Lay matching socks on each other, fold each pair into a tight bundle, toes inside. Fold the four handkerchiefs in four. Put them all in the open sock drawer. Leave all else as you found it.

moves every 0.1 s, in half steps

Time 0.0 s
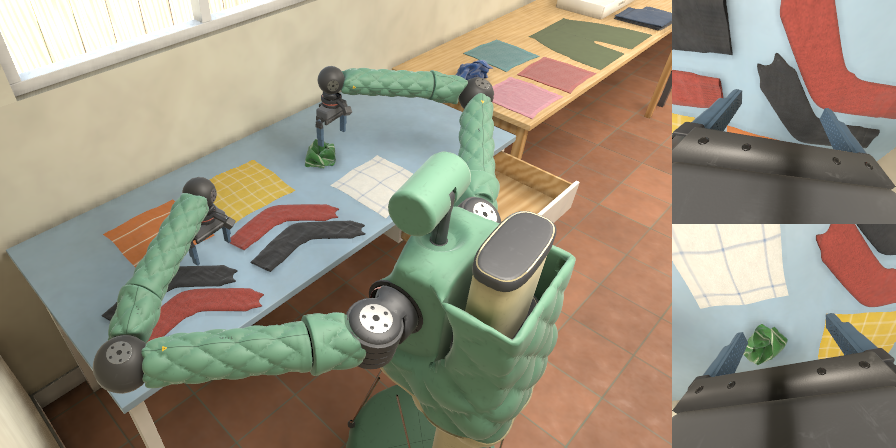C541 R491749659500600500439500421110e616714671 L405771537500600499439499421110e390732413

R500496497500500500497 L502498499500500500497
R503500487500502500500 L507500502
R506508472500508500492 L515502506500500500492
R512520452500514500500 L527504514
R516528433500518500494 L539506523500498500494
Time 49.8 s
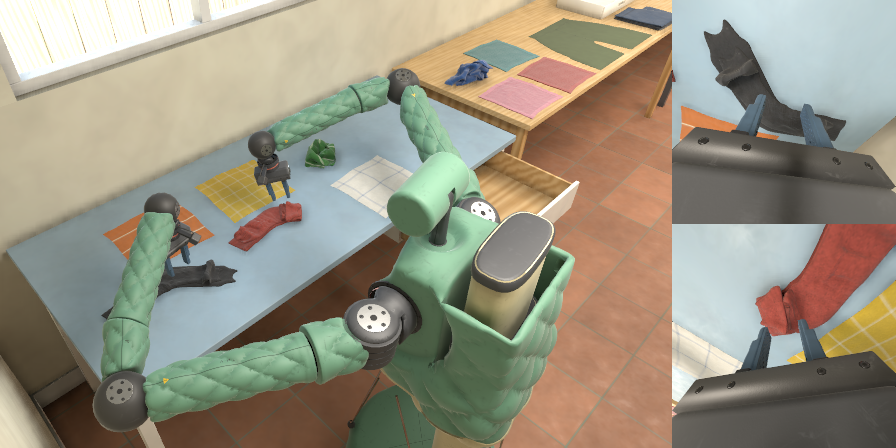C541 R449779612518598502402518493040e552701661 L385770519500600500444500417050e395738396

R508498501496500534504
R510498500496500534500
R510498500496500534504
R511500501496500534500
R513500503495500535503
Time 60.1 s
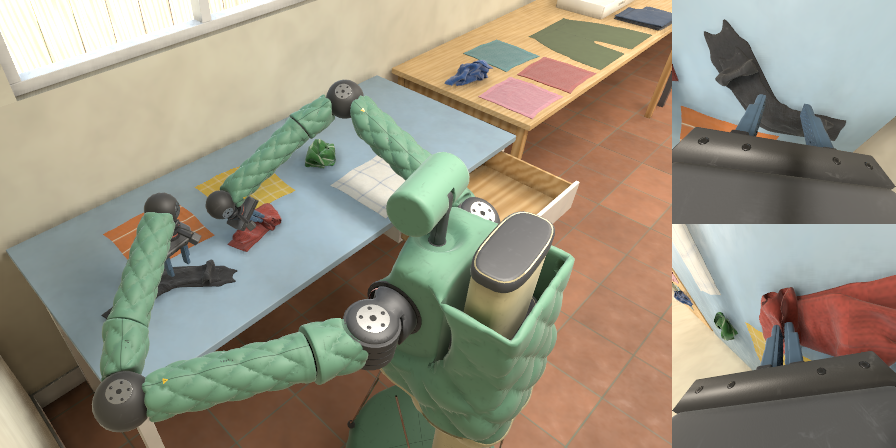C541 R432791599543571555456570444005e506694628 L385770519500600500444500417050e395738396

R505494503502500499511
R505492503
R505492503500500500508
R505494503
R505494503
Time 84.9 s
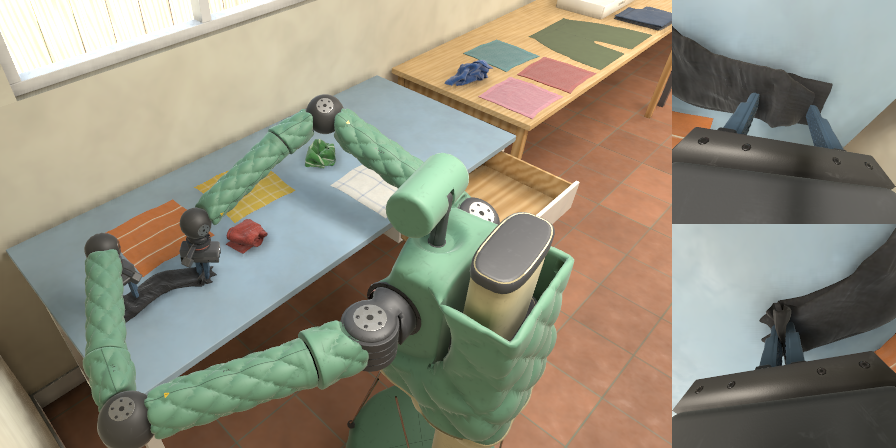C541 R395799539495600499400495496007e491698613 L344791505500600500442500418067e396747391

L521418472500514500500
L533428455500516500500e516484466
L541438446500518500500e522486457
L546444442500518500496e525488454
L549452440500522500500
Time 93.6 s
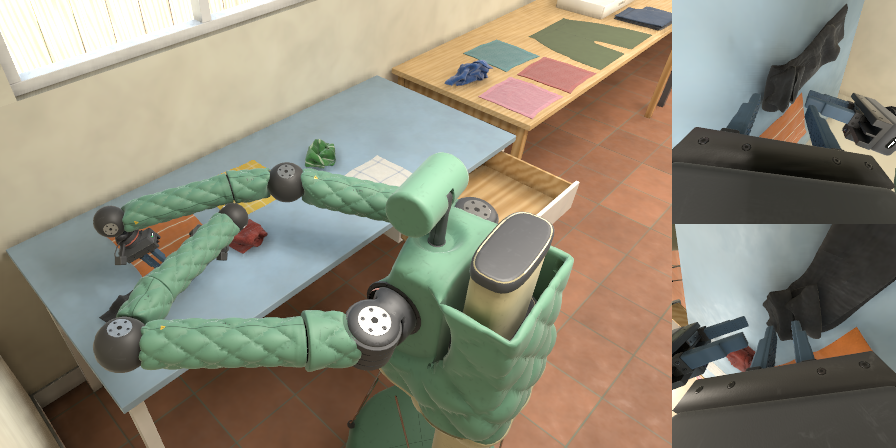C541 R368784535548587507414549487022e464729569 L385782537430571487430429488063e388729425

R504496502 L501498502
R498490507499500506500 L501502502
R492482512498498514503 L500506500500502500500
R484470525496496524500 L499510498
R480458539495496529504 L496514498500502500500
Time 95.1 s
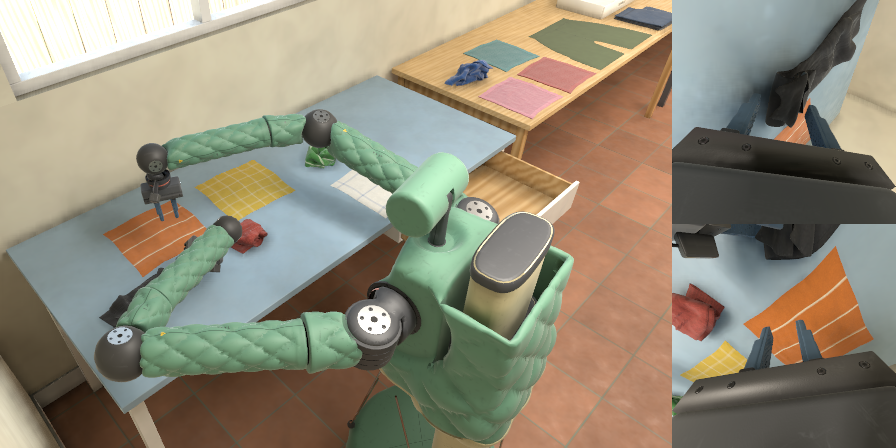C541 R369763569500600500406500465033e488711615 L379792537430570490430429491063e388734422

R542482569500490500500e534500545
R545482569499490498500
R545482569499490498500
R545486569500490500504
R546486570500492500500
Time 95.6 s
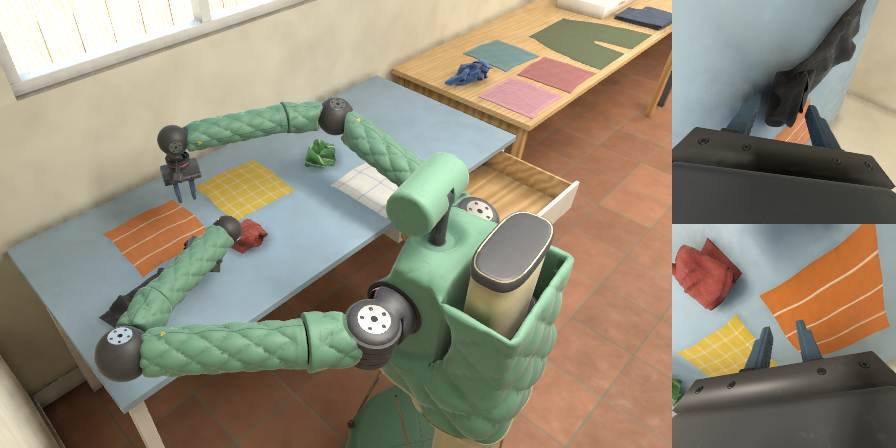C541 R378760585500600500410500457033e500709629 L379792537430570490430429491063e388734422

R548486569500492500505
R550488568502490499500
R550490565502490499500e536504535
R550492565500492500500e537508537
R550492565500492500500e540510537
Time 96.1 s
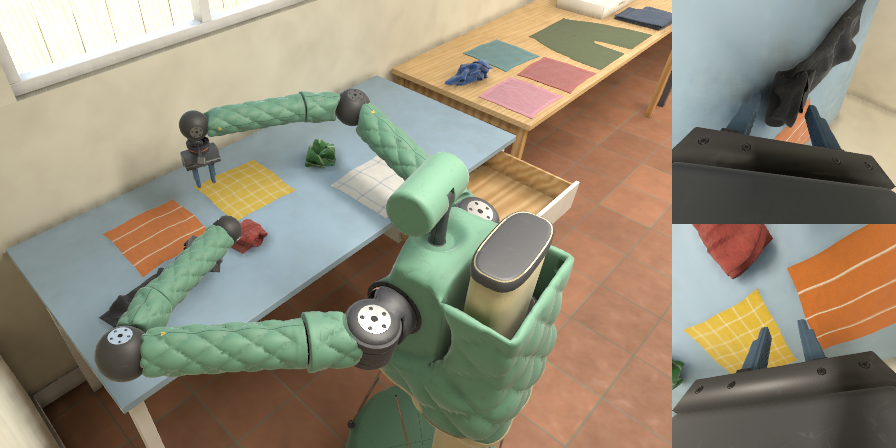C541 R390757603500600501414500450038e513708642 L379792537429570490430429491063e388734421

R551496567500492500500e540514537
R554498567500492500500e542512536
R555498561499492498500
R557498562500492500500
R557500562500494500500
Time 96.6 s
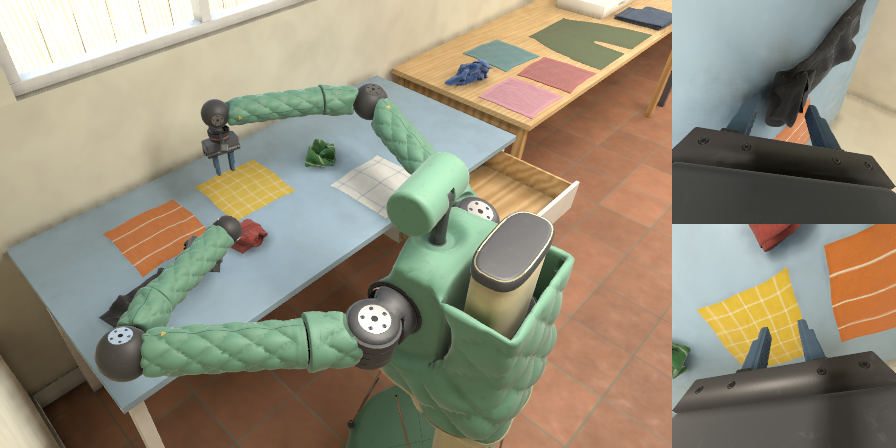C541 R405757621500600500418500443038e528709652 L379792537430570490430429491063e388734421

R557502562500494500500
R558502559500494500500
R560502559500494500500e549514529
R562502558500494500500e551514528
R561502556500494500500e549514525
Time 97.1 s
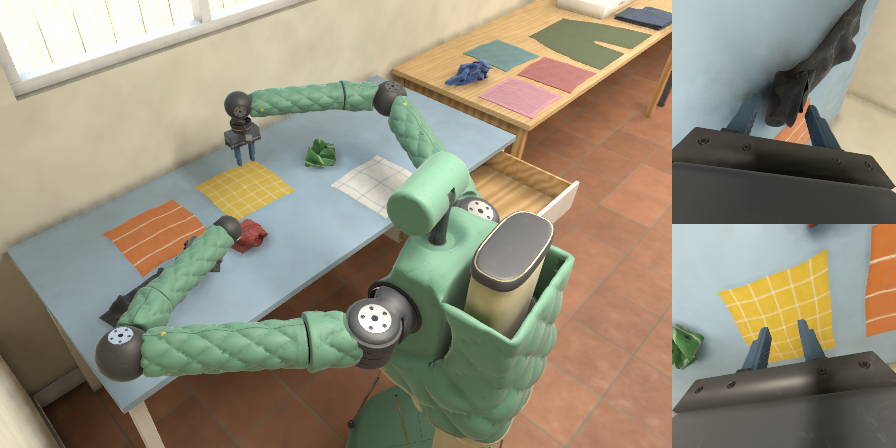C541 R420758636499600500421500439038e544711661 L379792537429570490430429491063e388734421

R560506555499494498500e547518524
R561508556499494498500
R562508555500494500500
R561508554502494499500
R551506541502494499500
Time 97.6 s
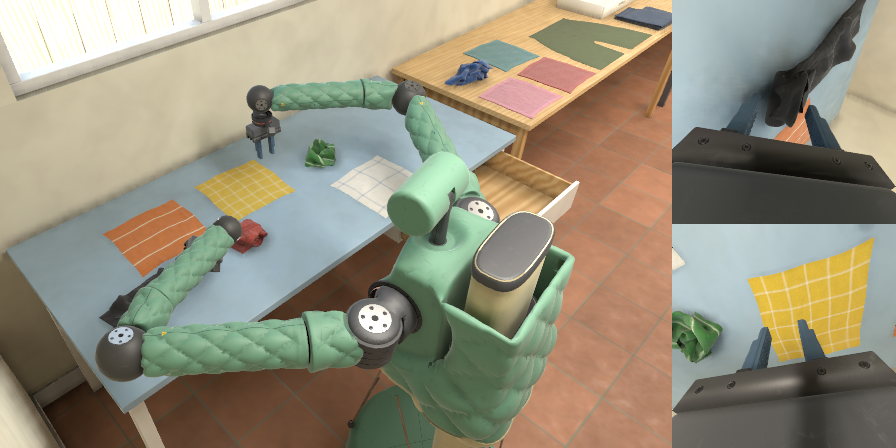C541 R435761650500600500425500434038e561715668 L379792537429570490430429491063e388734421

R537504530
R520500515
R508498504
hold
hold
hold
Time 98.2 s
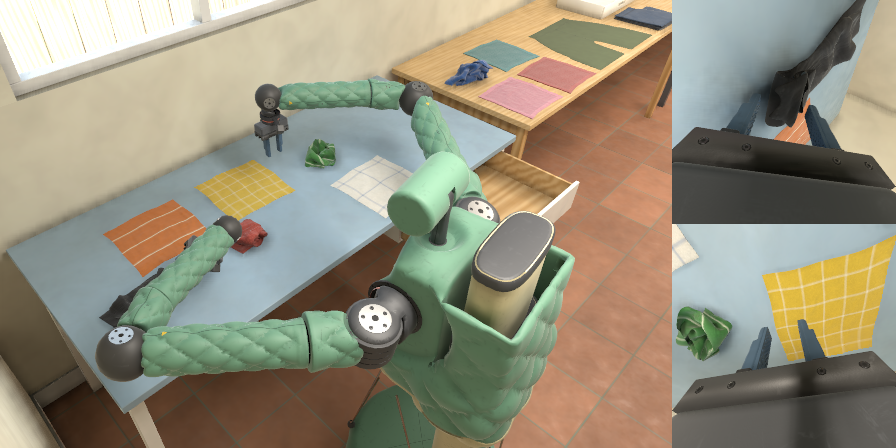C541 R440762654500600501426501433038e566716670 L379792537429570490430429491063e388734421

hold
R502496499
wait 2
R502496499 L499496498
L493496498500500500493
L490496498
L490498498500500500486
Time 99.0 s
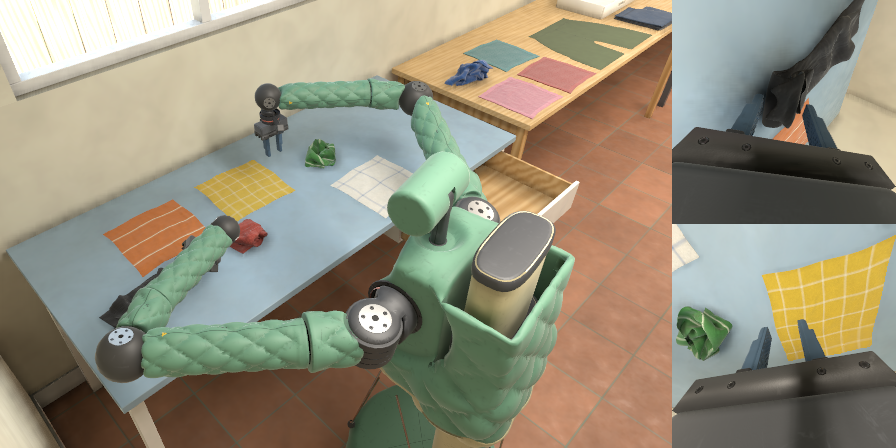C541 R440762654500600501426501433038e565716669 L377792536430570490430429491049e388734420

L494500499
L497502500500500500493
L499502498
L497502497500500500493
L497502497
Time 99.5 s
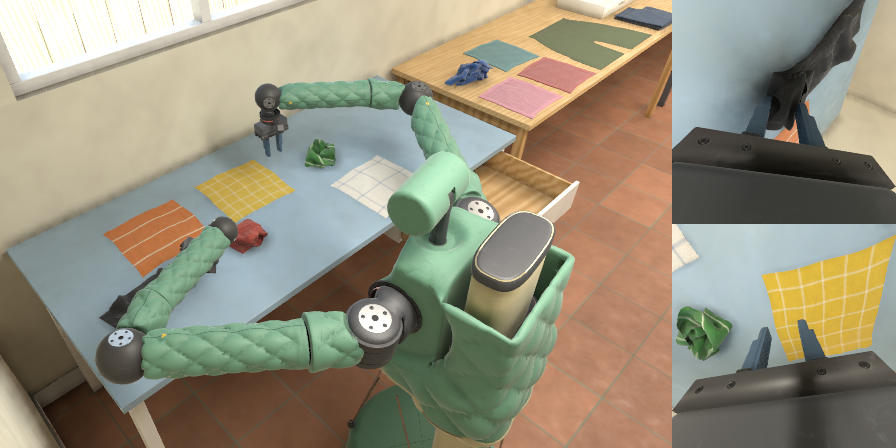C541 R440762654500600501426501433038e565716669 L376793536430570490430429491035e388734420

L497504500500500500490
L497504500500500500490
L497504500500500500495
L496502498
L499502498500500500492
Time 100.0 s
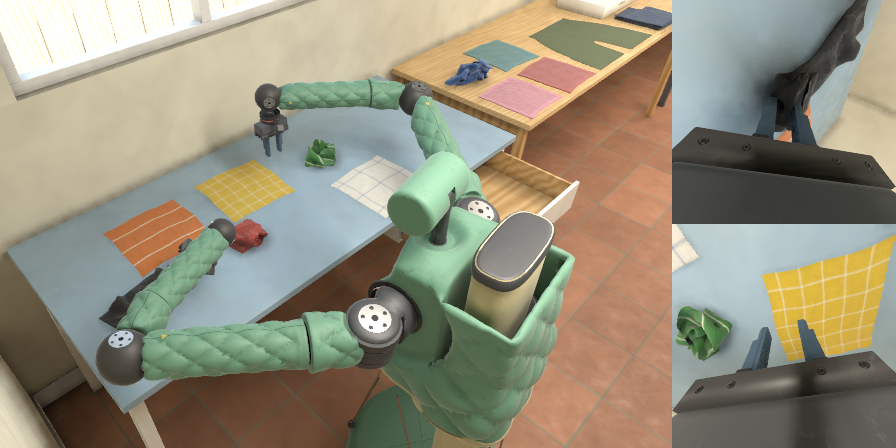C541 R440762654500600501426501433038e565716669 L375795536430570489430429491013e388735420

L502502499
L506504501500500500494
L506504501500500500494
L508504501
L507502499
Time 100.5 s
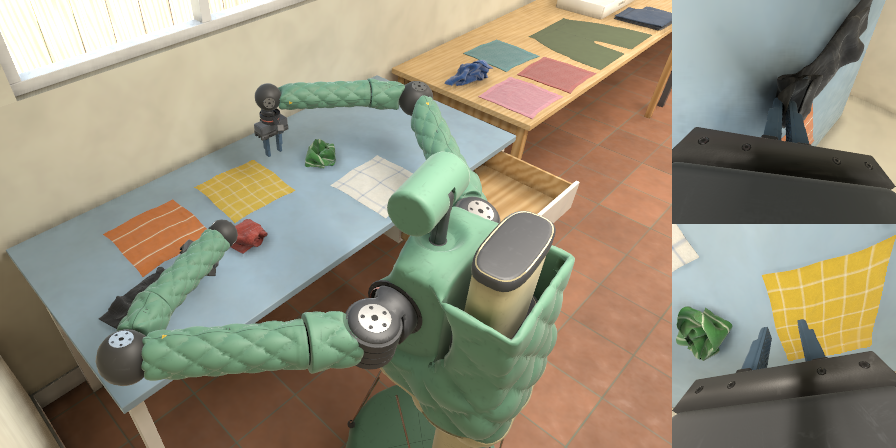C541 R440762654500600501426501433038e565716669 L376796536430571489430429491007e388736420

L506502501
hold
hold
hold
L502492499502500493500
L502482499503498487500
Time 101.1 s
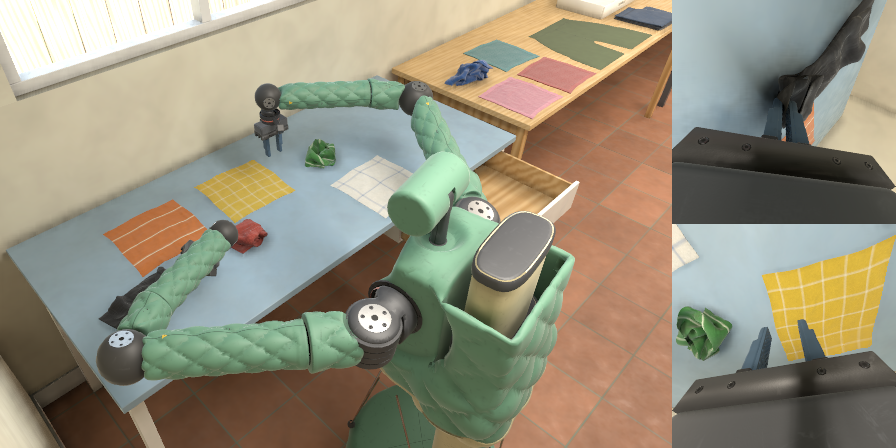C541 R440762654500600501426501433038e565716669 L376796536431571490429430490007e388736420

L499472498504496479500
L495466497506496472500
L492464493506494469500e504488486
L492466493507492471500
L489470496506492472500
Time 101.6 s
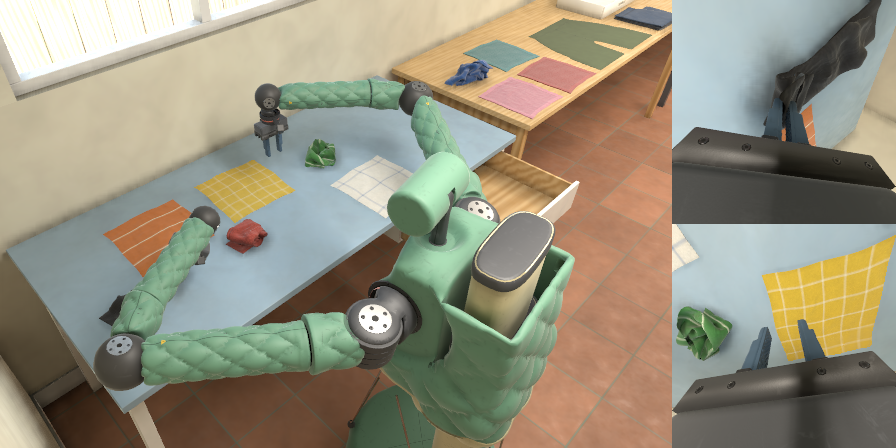C541 R440762654500600501426501433038e565716669 L374789536449586490416448484007e389733415

L488474494506490472500
L485474494509488472500
L485474491509488472500
L485476491509488472500
L485478491507488471500
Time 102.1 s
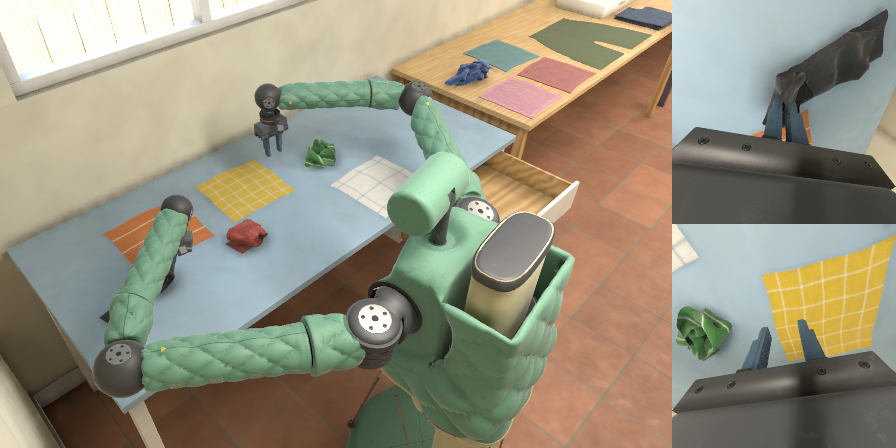C541 R440762654500600501426501433038e565716669 L370783534473596493408472473007e390734411

L485484491509488472500
L485488491510486474500
L486488488511484476500
L486488488511484476500
L484488490512484477500
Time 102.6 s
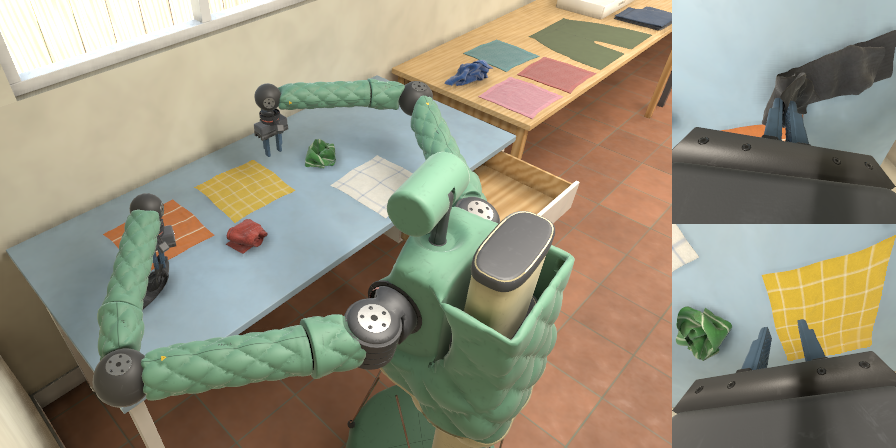C541 R440762654500600501426501433038e565716669 L366781531497600499409497460007e391736407

L485490491512484477500
L487492487512484477500e501512494
L489492486511484476500e502510490
L490494485512484477500
L490496485514484479500
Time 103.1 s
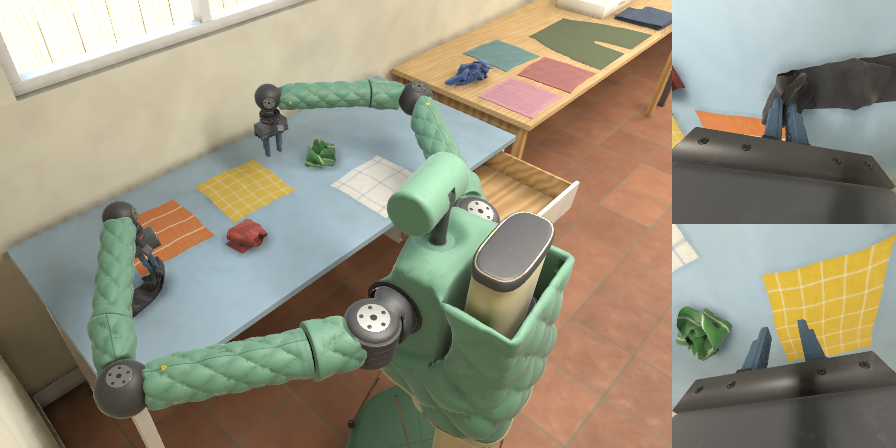C541 R440762654500600501426501433038e565716669 L362779528517598511417520448007e392739402

L489498483515484480500
L488500482518482481500
L491504482518482481500
L491506482515482480500
L490506485515482480500
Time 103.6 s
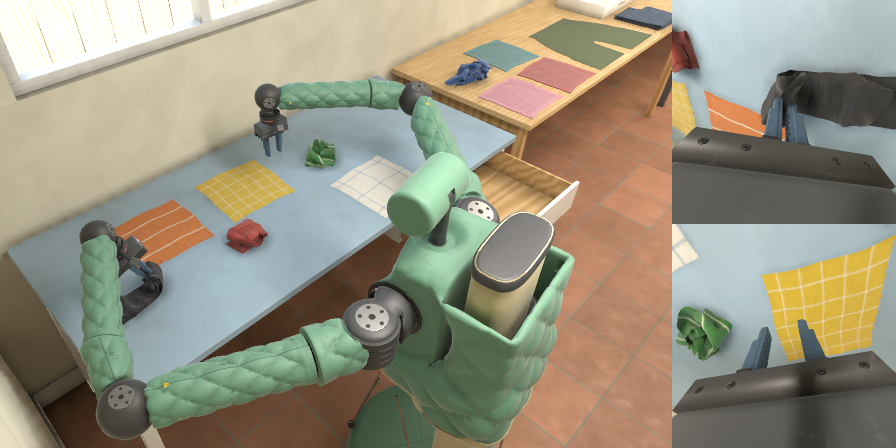C541 R440762654500600501426501433038e565716669 L358781524531591528431542441006e395744394

L490508485516482482500
L489514483519482482500
L488518482519482482500
L488526479519482485500e511518476
Re487500497 L492530481517484486500
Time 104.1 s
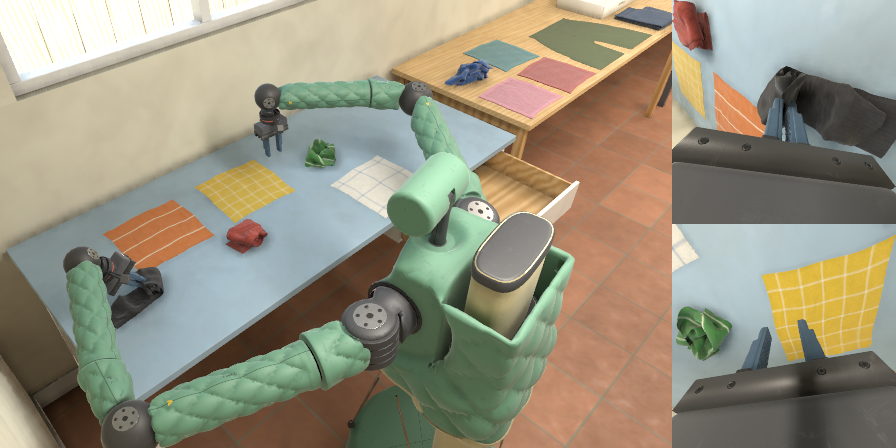C541 R440762654500600501426501433038e565716669 L355786519539580546449560439006e399749385

L496524485514488489500
L500518490509492492500
L502508496505496496500
L502500499
hold
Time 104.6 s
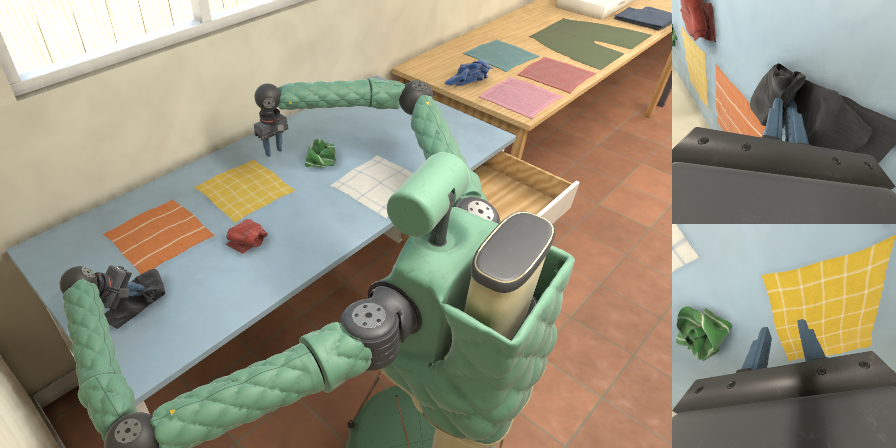C541 R440762654500600501426501433038e566716669 L354790517540574555457568441006e402751380

hold
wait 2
L504494502500500500503
L505492503500500500511
L507492505
L507492505500500500509
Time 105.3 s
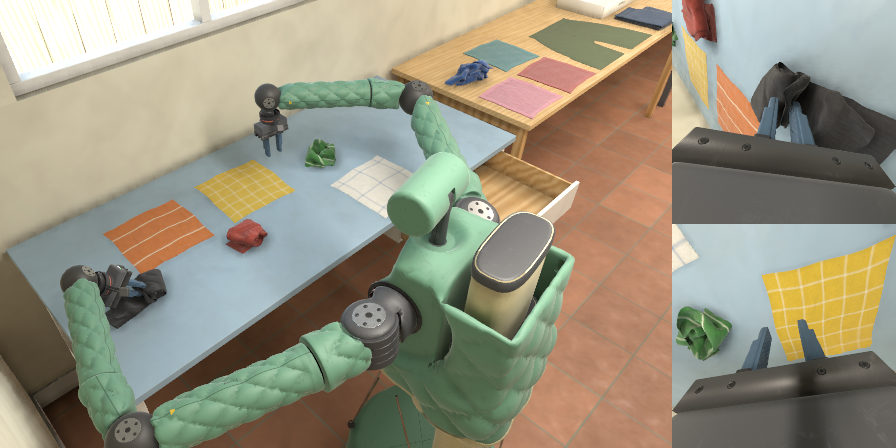C541 R440762654500600501426501433038e566715669 L354790517540574555457568440026e402751380

L505492506
L504492505
L504494502
L502494499
L498490491
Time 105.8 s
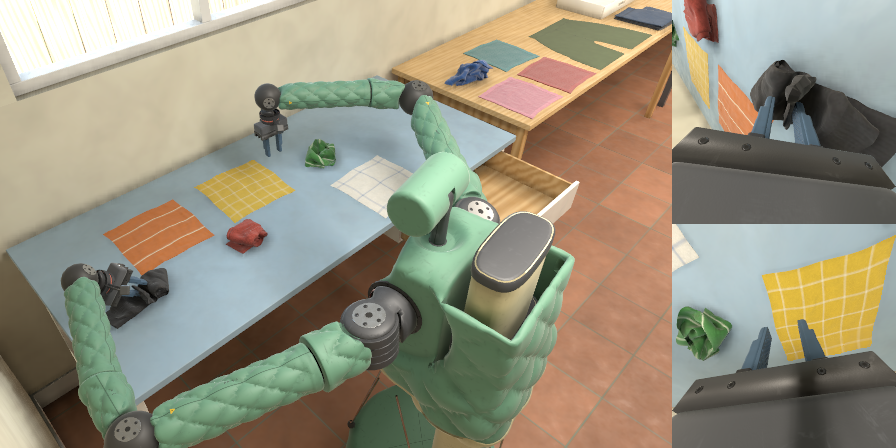C541 R440762654500600501426501433038e566715669 L354789518540574555457568441026e401751381

L492484483
L486472476
L484462474
L488462482494502505500
L495466491486504511503
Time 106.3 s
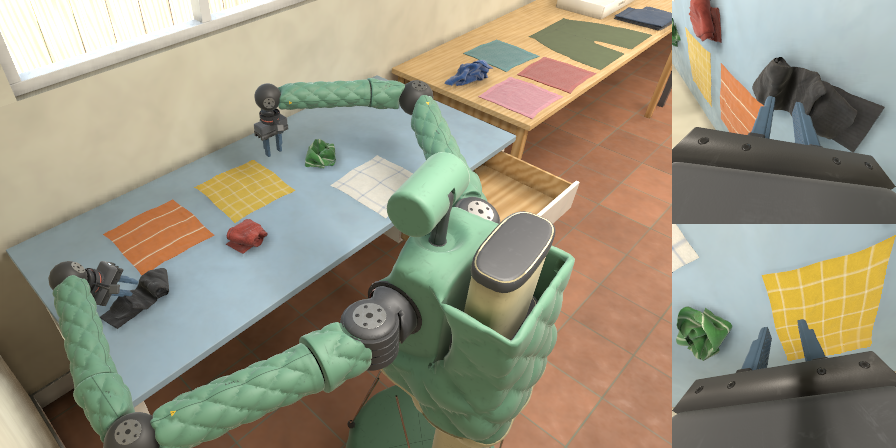C541 R440762654500600501426501433038e566716669 L350782513539576552455565439026e402749379

L503472503481506518500
L506476508477506519505
L510480512475508520500
L513480513475508520500
L515482516477508519500
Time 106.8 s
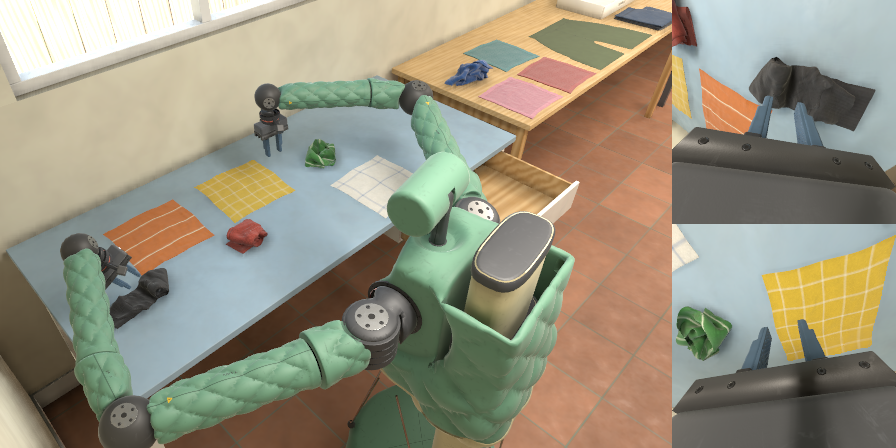C541 R440762654500600501426501433038e566716669 L352777515528590533441543431031e399744386

L514482517477508519505
L514490517475508520500e479478548
L514492517476508522504e481478546
L512496511478506523500e484478541
L510498510479506522504
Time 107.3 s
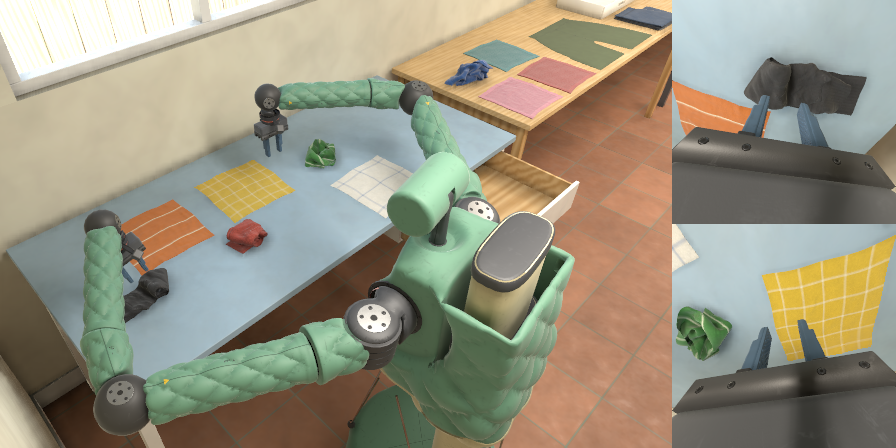C541 R440762654500600501426501433038e565716669 L355776519511599513431517429044e395739394

L509496508479506522500
L510498510479506525503
L510496512479506525500
L511498514478506523504
L514498514478508523500
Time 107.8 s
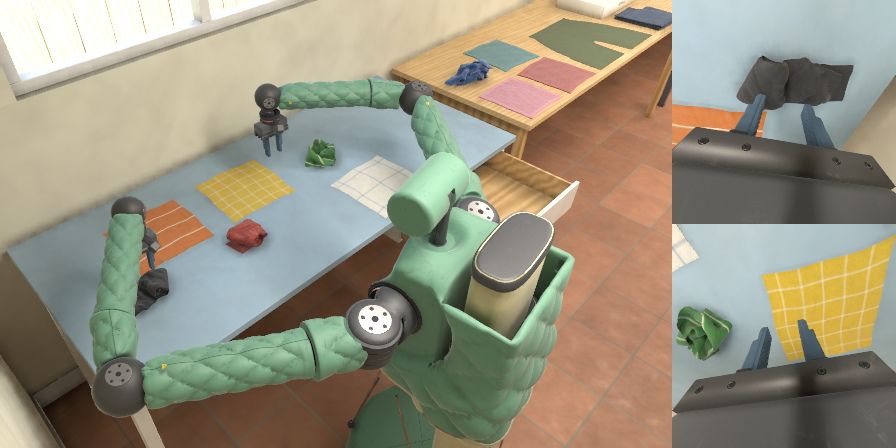C541 R440762654500600501426501433038e565716669 L357776522491599494427489433051e393735402

L513498513480508523504
L514496514480506523500
L514496514478506523504
L518496516478506523500e487480551
L517498517479506525504
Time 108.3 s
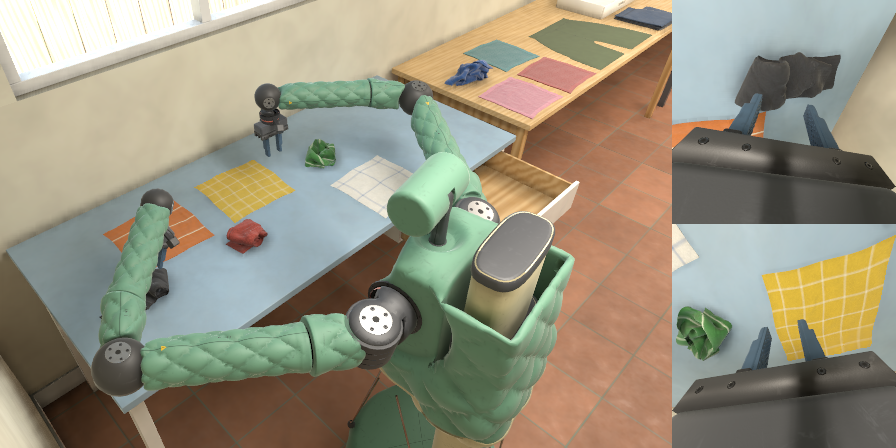C541 R440762654500600501426501433038e565715669 L360776525470592477428462442063e391731411

L517496517480506523500
L518498516479506522500e491474556
L516498513484506518500e495468548
L510496510488504514500e497470541
L507498505493502508500
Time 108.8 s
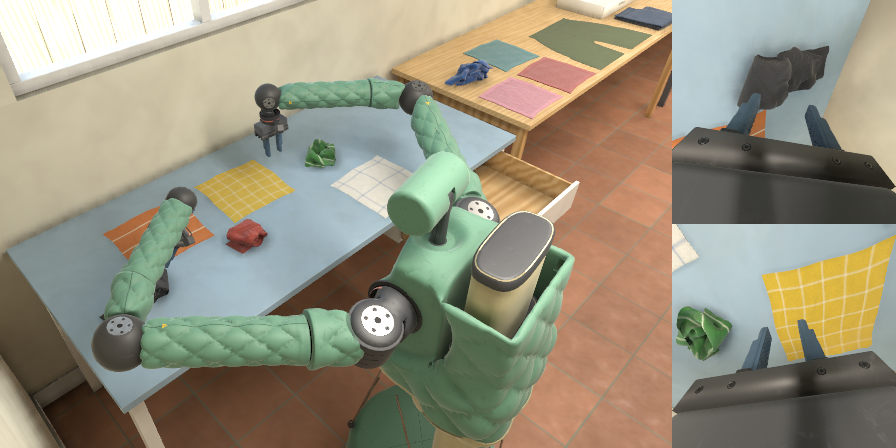C541 R440762654500600501426501433038e565715669 L363776529454582466434443452063e390723420

hold
hold
hold
L507504502498502501500e498494517
L513512507497506505500e498490522
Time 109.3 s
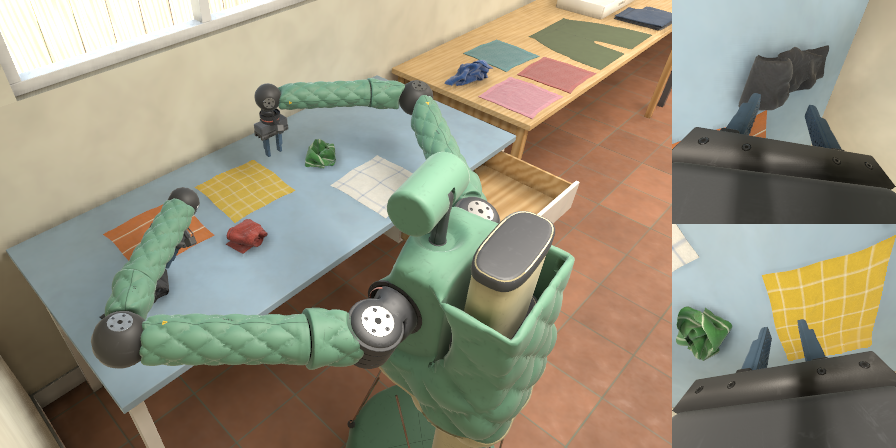C541 R440762654500600501426501433038e566715669 L364778529452581466434441453063e390722421

L520520512493510511500e498480530
L523526515493514513500e497484538
L520530515490518516500
L513532510490518516500
L505538503493512511500
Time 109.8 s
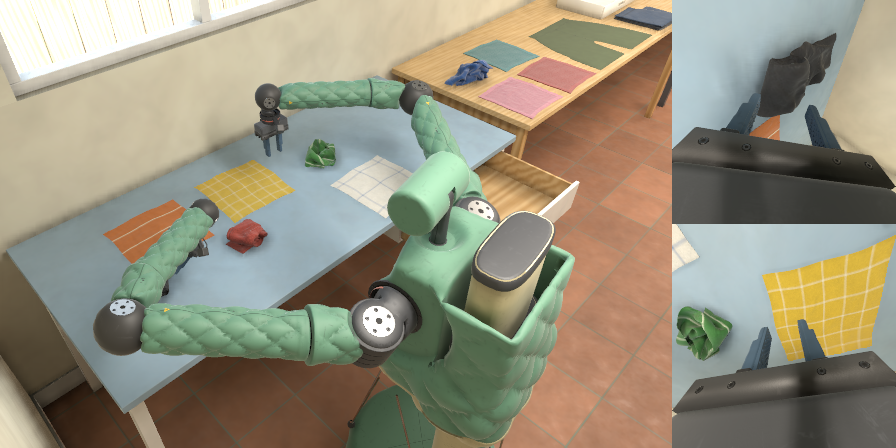C541 R440762654500600501426501433038e565715669 L367784532439572467436431466063e389719427

L497540497497506505500
L488530492
L487520490
L488506492
L491500495500500500495
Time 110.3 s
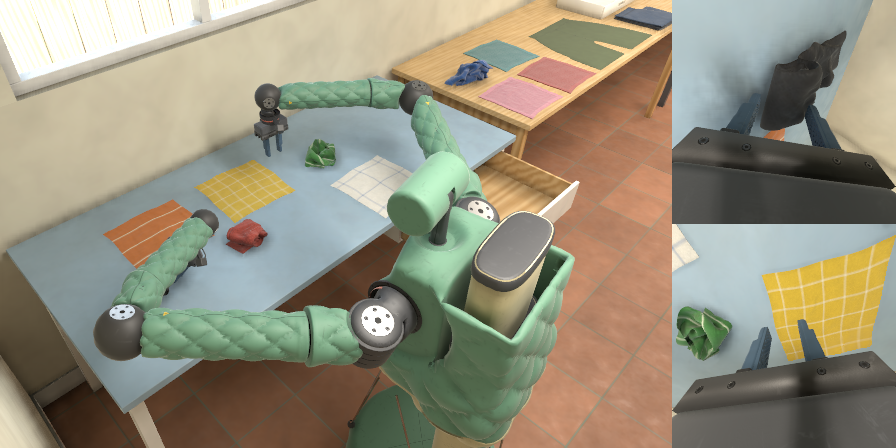C541 R440762654500600501426501433038e565715669 L365792531437570468437429468063e389722426

L493496495
L493498495500500500488
L496498495
L497500497500500500493
L499502498
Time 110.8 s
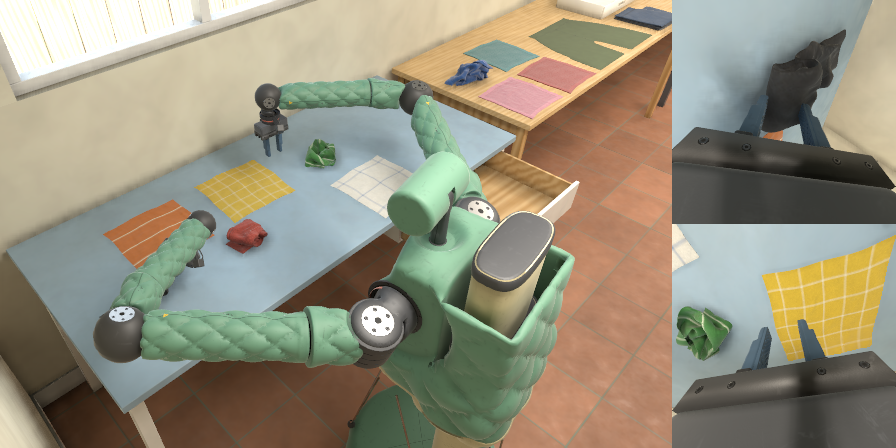C541 R440762654500600501426501433038e566715669 L363792530437571467437429468044e389723425

L499504498500500500490
L499504498500500500490
L499502496501500502495
L499502496
L499504496500500500492
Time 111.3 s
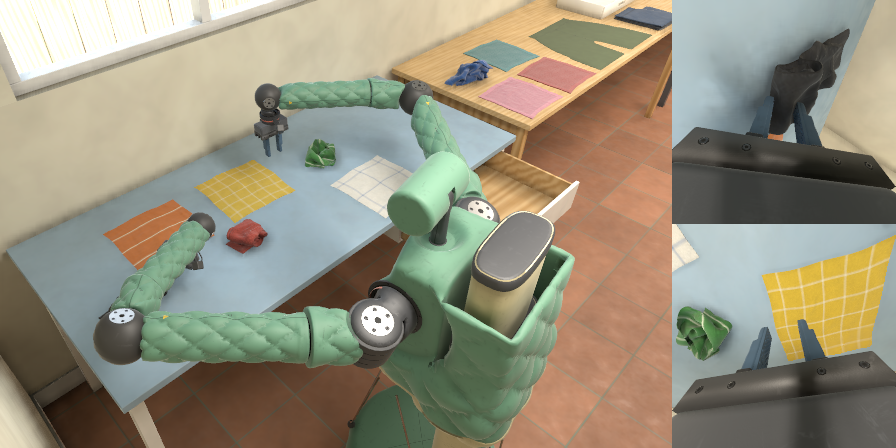C541 R440762654500600501426501433038e565715669 L362794530437570468437429468029e389723424

L499504498
L499504498500500500493
L503502500e498498517
L506502501500500500493e497502515
L507502502500500500493e497504518
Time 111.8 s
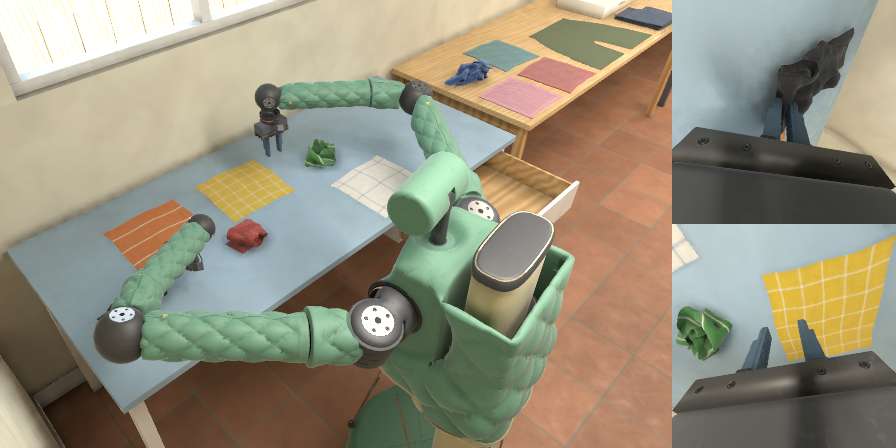C541 R440762654500600501426501433038e565715669 L362795530437570468437429468009e389723425

L507504502
L507504502
L507504502
hold
L503500500500500500495
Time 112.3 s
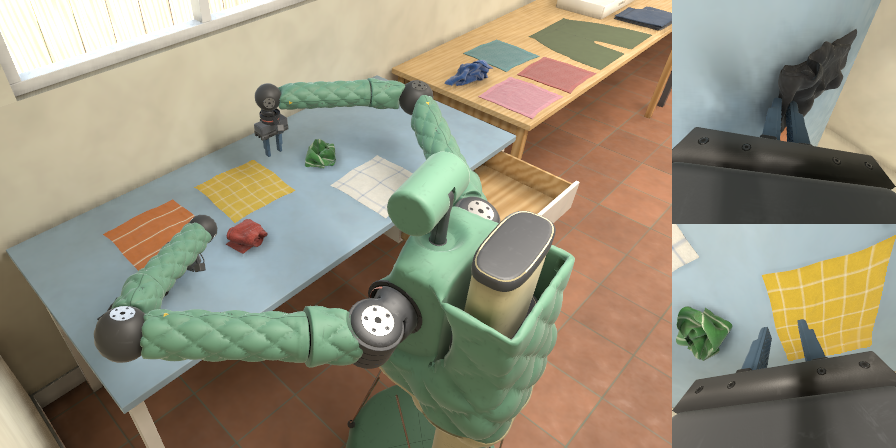C541 R440762654500600501426501433038e565715669 L363796530437570467437429468009e388724426

L503500500500500500495
L503500500502500499495
hold
hold
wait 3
L502492499502500493500
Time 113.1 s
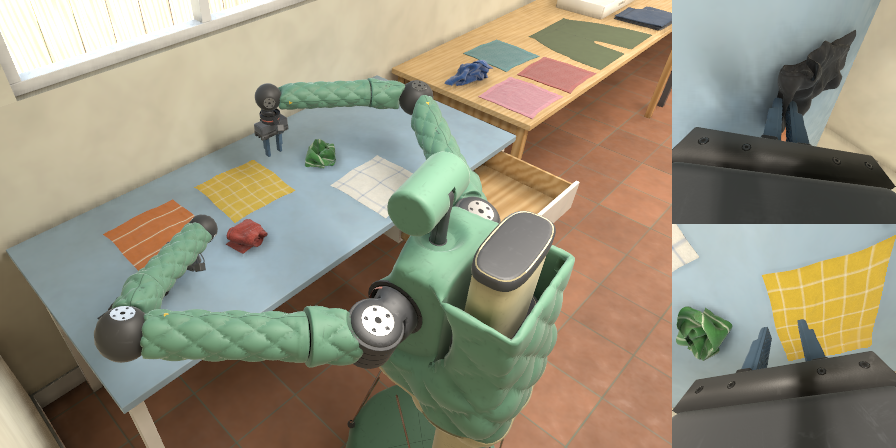C541 R440762654500600501426501433038e565715669 L363796530436570467438429468008e388724426

L500484497506498488500
L498472494511496481500
L492462491514494476500
L490458488516492475500
L490460488514490476500
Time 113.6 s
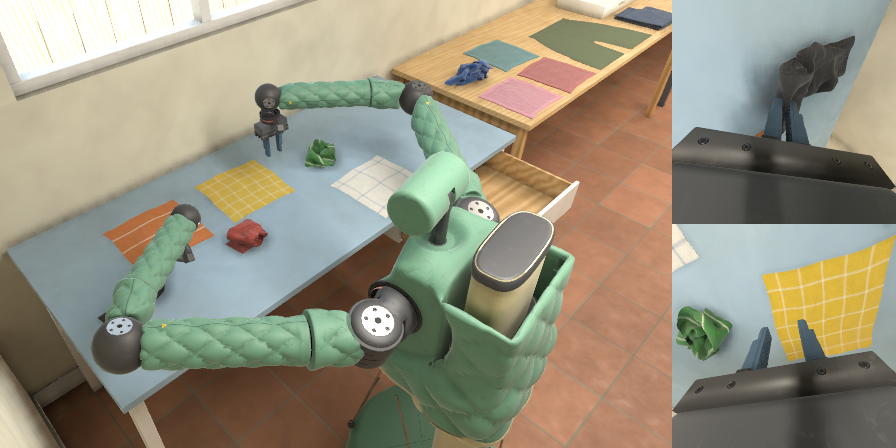C541 R440762654500600501426501433038e566715669 L361789528452583473427445459007e390723419

L490466485515488477500
L489470486517486476500
L489474483518486478500e505502478
L489474483518486478500e505502481
L486474480516486479500
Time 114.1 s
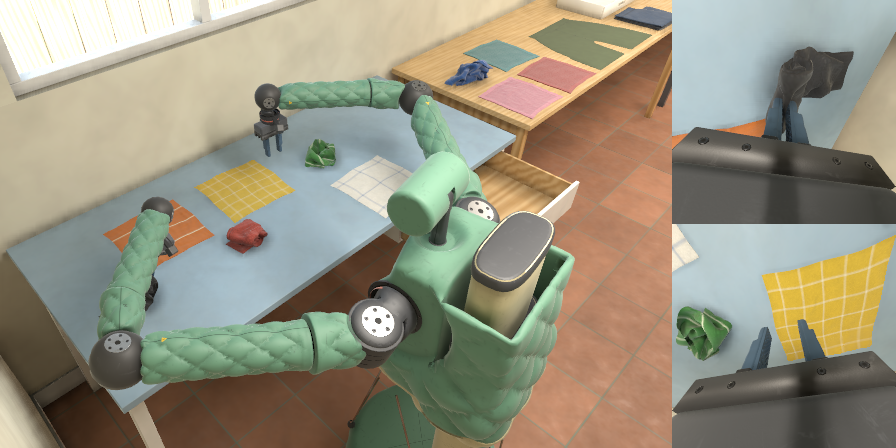C541 R440762654500600501426501433038e565715669 L358782524473594481424467443007e392724410

L488478479515486477500
L487482477518486478500
L487486477519484479500
L487488477519484479500
L488488479521484481500
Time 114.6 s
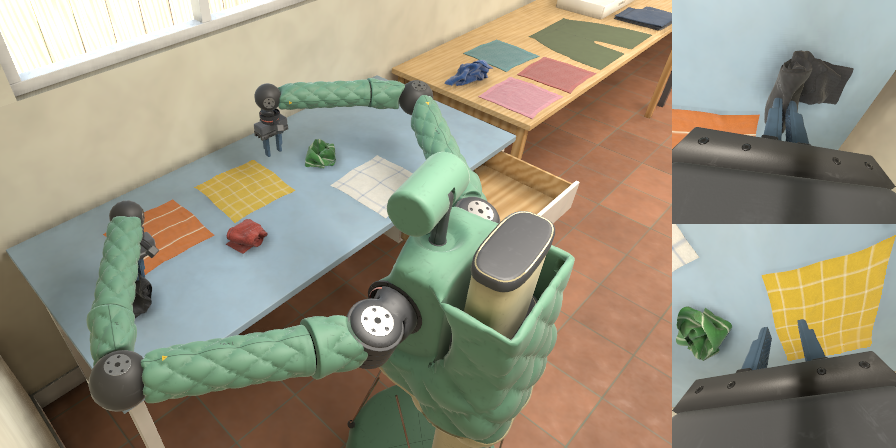C541 R440762654500600501426501433038e565715669 L354779519492599493428489432007e394728401

L487490477519484482500
L486492476519484482500
L486492476521484481500
L486494476522482482500
L484496474520482484500
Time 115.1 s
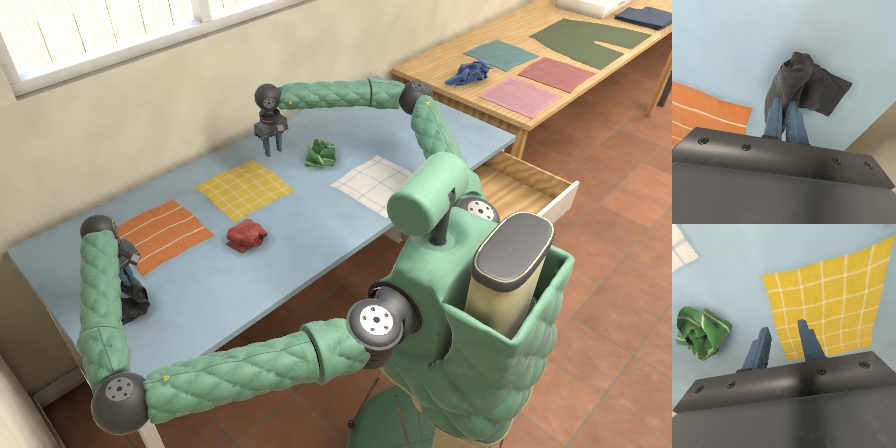C541 R440762654500600501426501433038e565715669 L349778512509599512440515421007e397732391

L482502471522484485500
L482506471523484487500e513518469
L483510470524482486500
L485510471524484486500
L486514473523484487500
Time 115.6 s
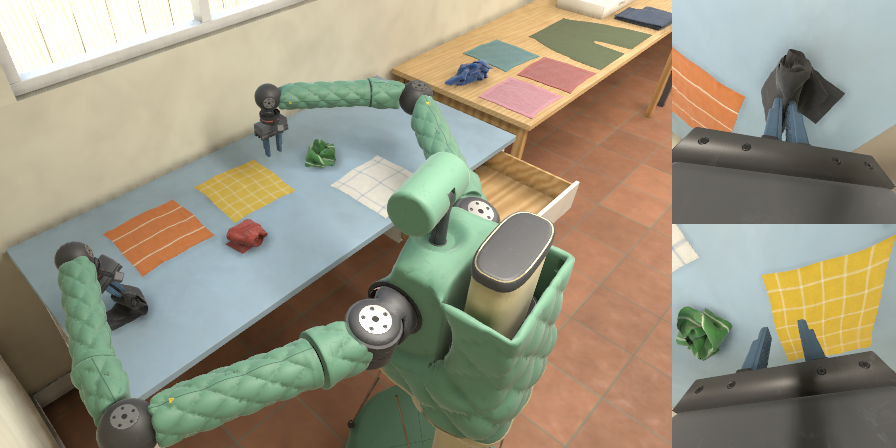C541 R440762654500600501426501433038e566715669 L344781505518592534455538419007e402738380

R503498500 L484518474521486488500
L484522474521488491500
L486528476521488491500
L487528477519490492500
L491524482515492493500
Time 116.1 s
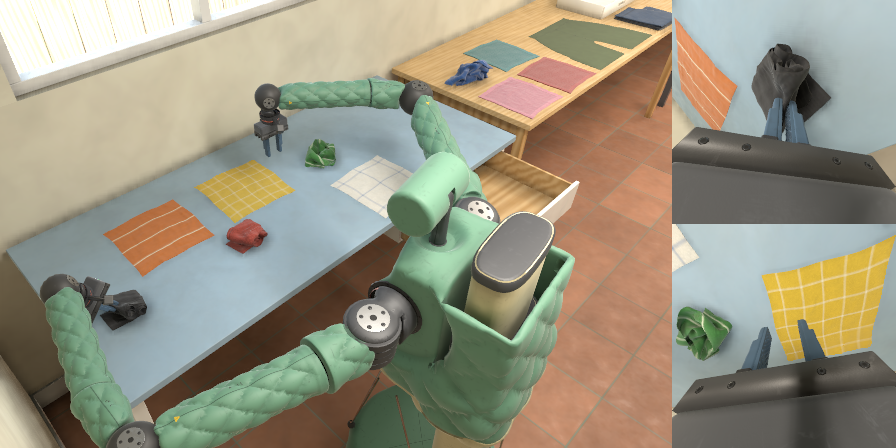C541 R440762654500600501426501433038e566715669 L340788499522583551467555424007e407743371

L496516488511494494500
L499508496
hold
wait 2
L504494502500500500506
L505494503500500500511
